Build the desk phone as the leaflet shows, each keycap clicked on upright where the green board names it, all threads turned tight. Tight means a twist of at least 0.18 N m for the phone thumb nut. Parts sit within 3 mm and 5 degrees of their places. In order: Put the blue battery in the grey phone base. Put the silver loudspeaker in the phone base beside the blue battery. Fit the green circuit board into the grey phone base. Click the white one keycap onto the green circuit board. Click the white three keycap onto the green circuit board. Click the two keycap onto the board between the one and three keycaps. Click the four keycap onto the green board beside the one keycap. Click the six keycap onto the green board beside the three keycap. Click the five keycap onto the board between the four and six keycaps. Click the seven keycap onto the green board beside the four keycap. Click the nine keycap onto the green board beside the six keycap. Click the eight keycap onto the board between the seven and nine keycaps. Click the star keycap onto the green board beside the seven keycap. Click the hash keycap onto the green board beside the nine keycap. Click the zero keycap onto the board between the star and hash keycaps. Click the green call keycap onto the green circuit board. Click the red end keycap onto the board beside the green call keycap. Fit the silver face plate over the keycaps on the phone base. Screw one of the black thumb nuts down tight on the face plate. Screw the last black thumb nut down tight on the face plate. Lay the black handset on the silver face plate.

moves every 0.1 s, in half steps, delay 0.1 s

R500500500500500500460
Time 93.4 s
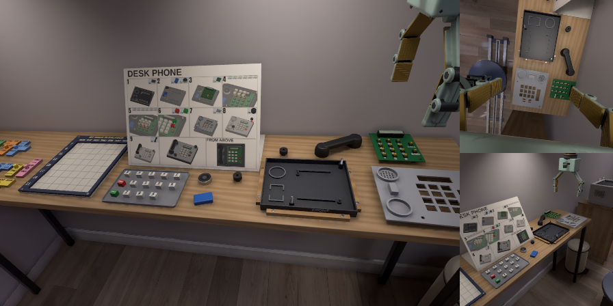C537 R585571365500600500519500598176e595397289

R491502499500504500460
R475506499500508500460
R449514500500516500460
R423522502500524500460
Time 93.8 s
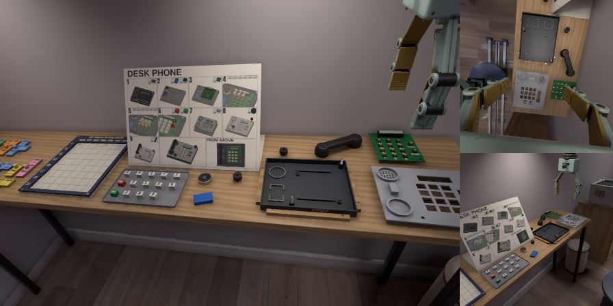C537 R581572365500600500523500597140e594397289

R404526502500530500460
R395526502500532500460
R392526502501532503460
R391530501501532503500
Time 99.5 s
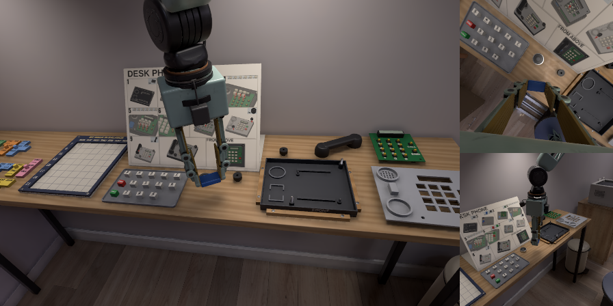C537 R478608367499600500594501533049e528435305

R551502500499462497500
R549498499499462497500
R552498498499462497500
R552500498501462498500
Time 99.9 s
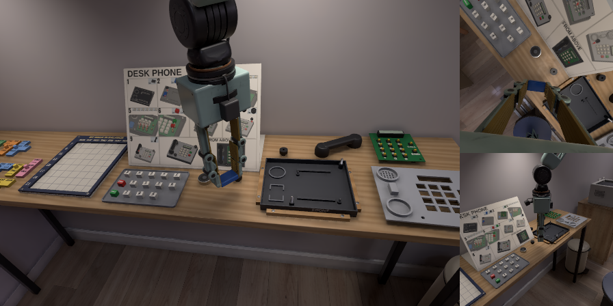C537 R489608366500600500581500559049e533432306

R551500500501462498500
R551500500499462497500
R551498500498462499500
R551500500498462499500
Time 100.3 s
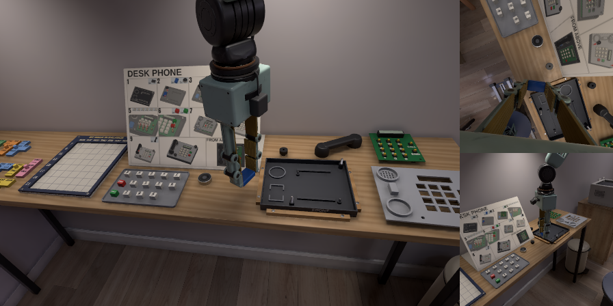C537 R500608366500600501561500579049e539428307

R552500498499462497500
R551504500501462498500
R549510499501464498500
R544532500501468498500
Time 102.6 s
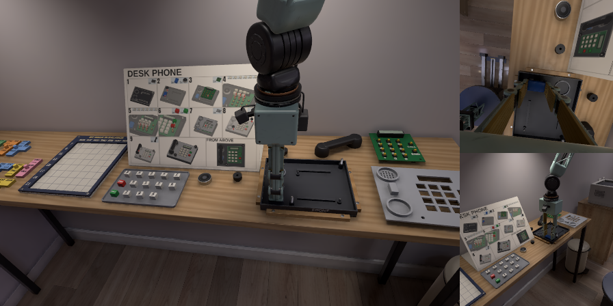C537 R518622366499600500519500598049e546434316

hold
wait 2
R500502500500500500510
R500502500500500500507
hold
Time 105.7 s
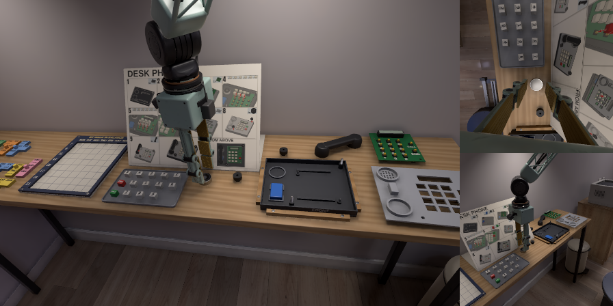C537 R470620385500600500535500594053e522454317

R500520500
R500524500
R500518500
R500510500
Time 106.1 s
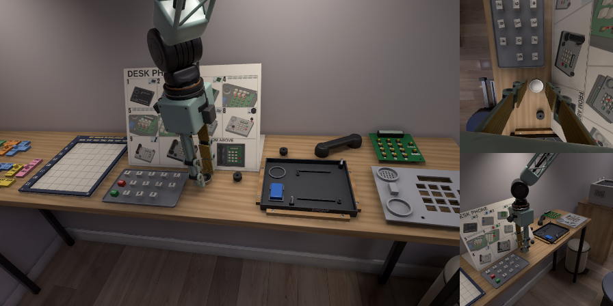C537 R470623385500600500535500594053e521456318

hold
hold
R500498500500500500480
hold
hold
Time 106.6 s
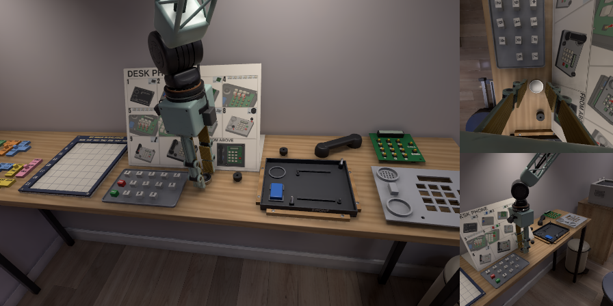C537 R470624385500600500535500594053e521457318

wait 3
R500500500500500500494
hold
hold
R500486500
R500466500
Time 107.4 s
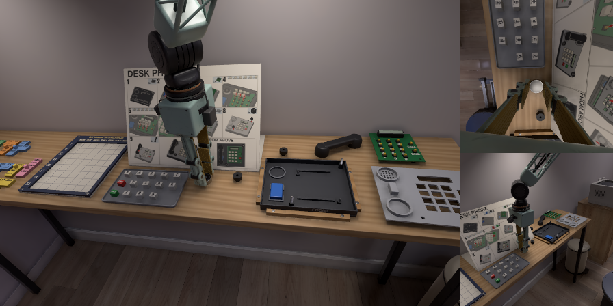C537 R470624385500600500535500594038e521457318

R504434500
R516418500
R549430499498502499500
R583460500498504499500
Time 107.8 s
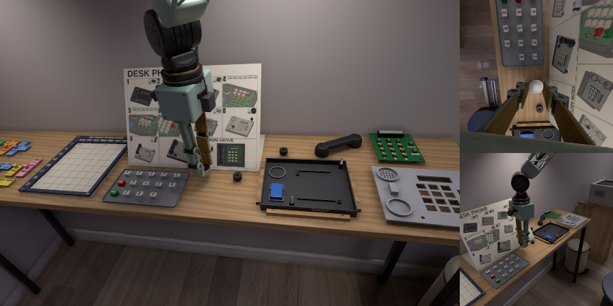C537 R471613385500600500535500594038e524449315

R606488501498504499500
R611494500498504499500
R611498500498504496500
R611500500498504496500
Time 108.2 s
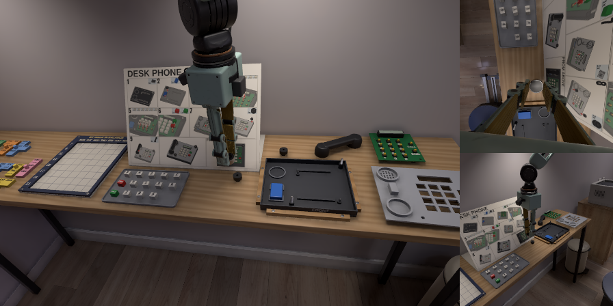C537 R490607385499600501538500593038e537439315

R608500500498504496500
R604506500499504497500
R585534501499504497500
R558560499
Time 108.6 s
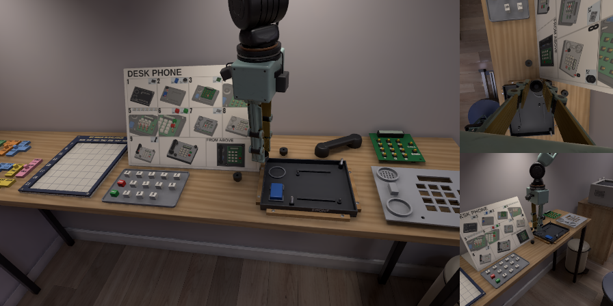C537 R513608385499600500540501592038e549433317

R528564500
R510546499
R500520500
R498508499501500498500
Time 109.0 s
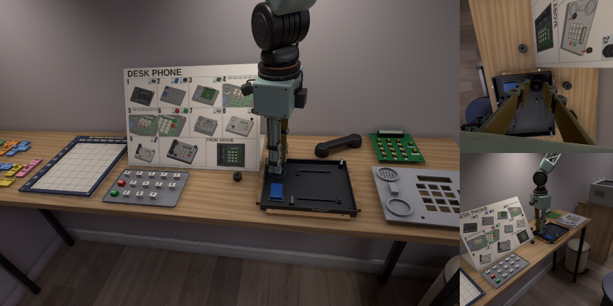C537 R521619385499600499541501591038e551439323

hold
R500500500
hold
hold
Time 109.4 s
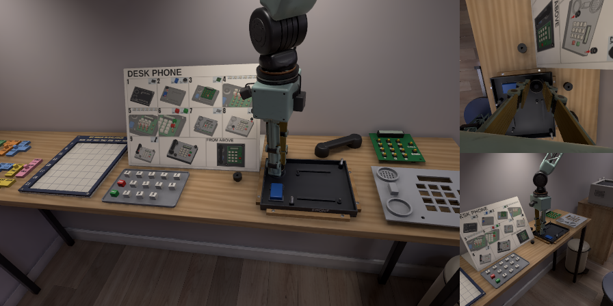C537 R521620385500600500541500591038e551439323

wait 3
R499504502
R499508502
R500508500
R500506500
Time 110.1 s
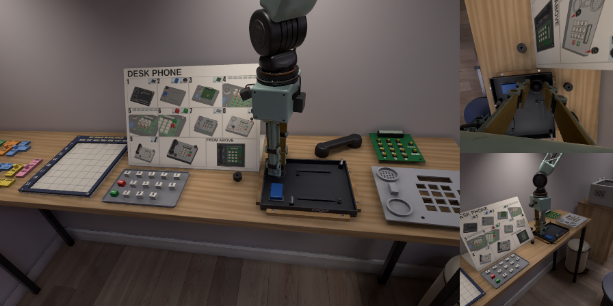C537 R521621385500600499541500591038e550440324

R500506500
R500510500
hold
hold
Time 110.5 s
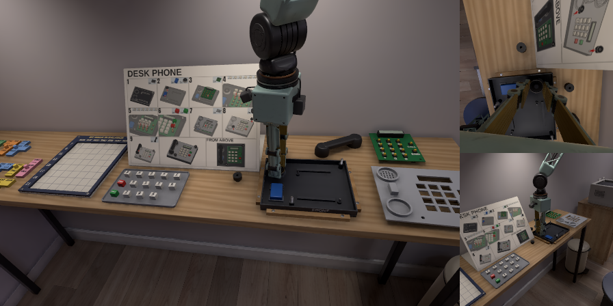C537 R521622385500600500541500591038e550441324

R500504500500500500510
R500504500500500500508
hold
hold
R499496502
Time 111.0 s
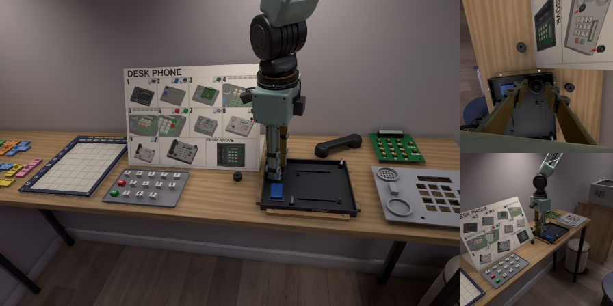C537 R521623385500600499541500591048e550441325

R499482502
R502464501500502500500
R516438505501508503500
R535428511501516503538
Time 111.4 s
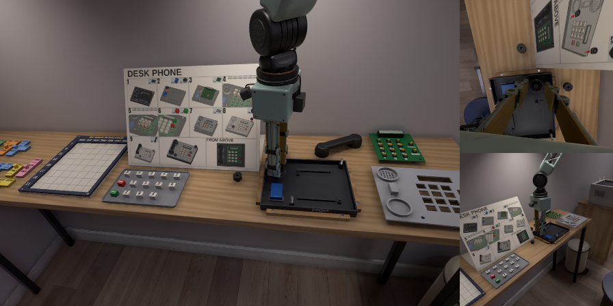C537 R521619385500600500542500591046e551439323

R561446519501526505500
R580478525501534505500
R591500530503538506500
R592502528504538505500
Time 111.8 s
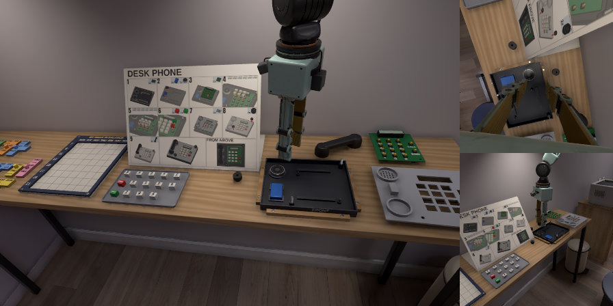C537 R532608389497600502557500582063e562430320

R592500528506538506500
R591500530507538504500
R591498530505538503500
R591498530506538501500
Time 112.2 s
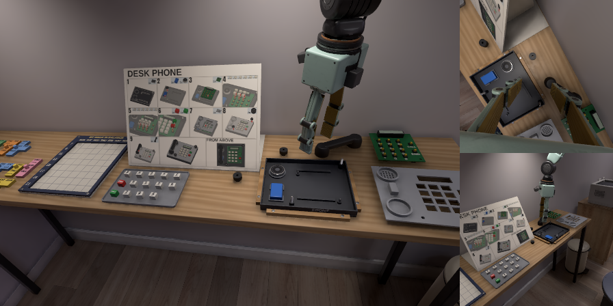C537 R552609395493600507578501563084e575428323

R591500530506540501500
R590500529509540501500
R590502529509538501500
R591502527507538500500
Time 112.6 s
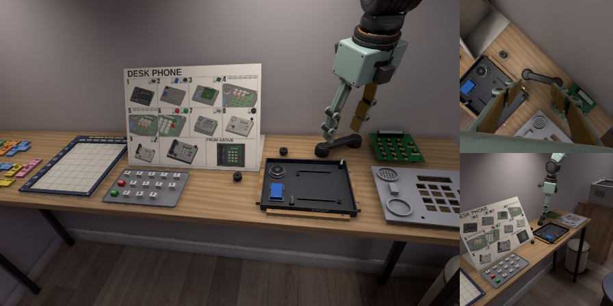C537 R571608401493599513592501538084e588427325

R591500530508538498500
R589500530508538498500
R590500529508538498500
R591502530509538496500
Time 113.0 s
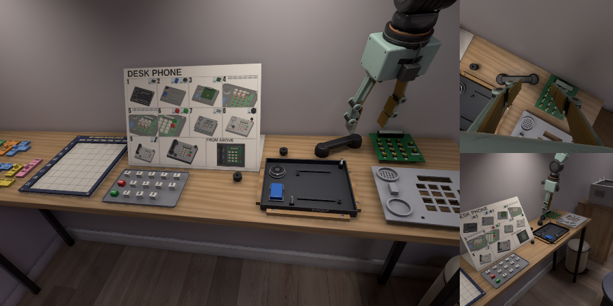C537 R590608408496598520599502511084e598427326

R588510528509538496500
R578520524509534496500
R551528516505522496500
R521526508
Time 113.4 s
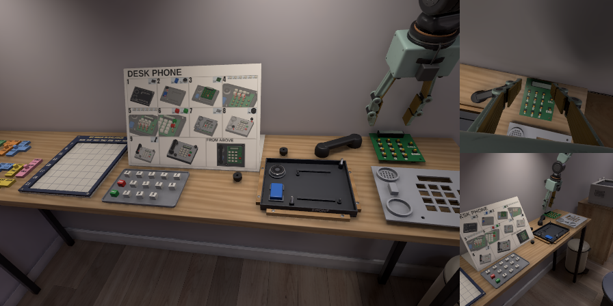C537 R608611413502597525599502484084e606430328

R505518503502502497500
hold
R499500502
hold
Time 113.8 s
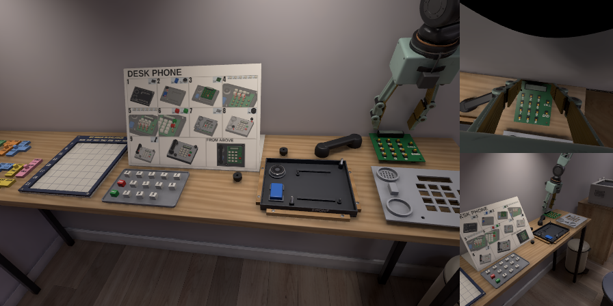C537 R611615414504596526598501480084e607432331

hold
hold
R500508500
R498516499
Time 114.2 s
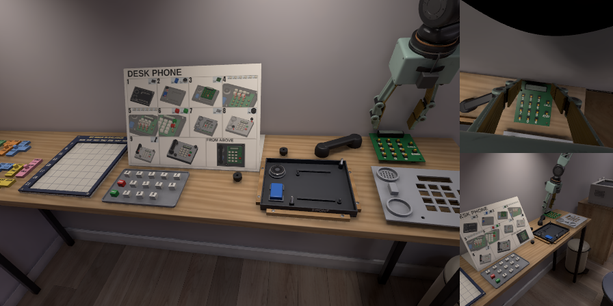C537 R611615414505596526598500480084e607432331

R498524499
R500526500
R500524500
R500516500
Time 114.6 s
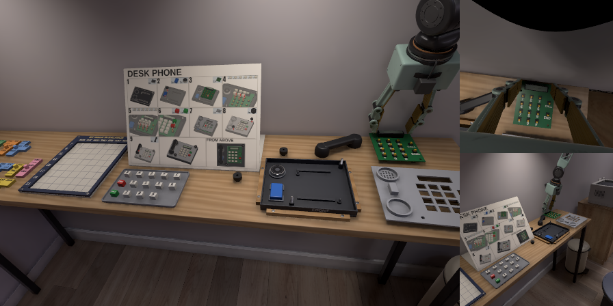C537 R610619414505596526598500480084e607435333

hold
hold
R500500500
R500500500500500500474
hold
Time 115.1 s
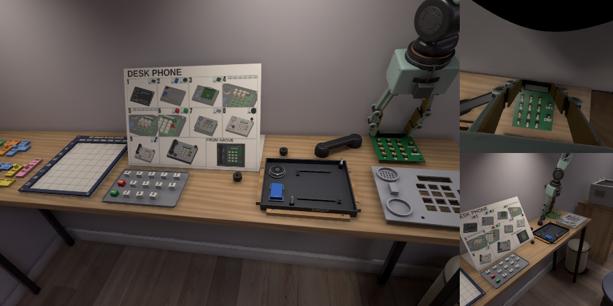C537 R610621414505596526598500480084e607437334

hold
hold
hold
hold
